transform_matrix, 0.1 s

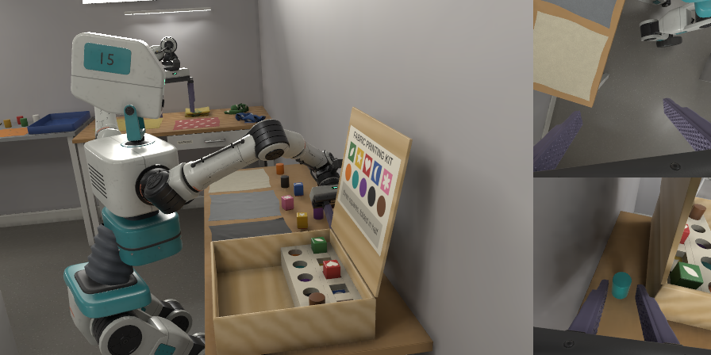R 442 -518 62, -29 -73 -62, -93 36 0, 43. L 363 380 308, -1 0 -100, -100 0 1, 128. Base. Camera -351 -1337 642, 52 79 -33, 82 -56 -5
right matrix: -0.221 -0.932 -0.286 0.442 -0.574 0.362 -0.735 -0.518 0.789 0.002 -0.615 0.062; gripper: 0.043
left matrix: 0.003 -1.000 -0.007 0.363 -1.000 -0.003 -0.003 0.380 0.003 0.007 -1.000 0.308; gripper: 0.128
base: 0.000 0.000 0.000

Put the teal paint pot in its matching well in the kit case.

right matrix: -0.221 -0.932 -0.286 0.438 -0.574 0.361 -0.735 -0.533 0.789 0.002 -0.615 0.050
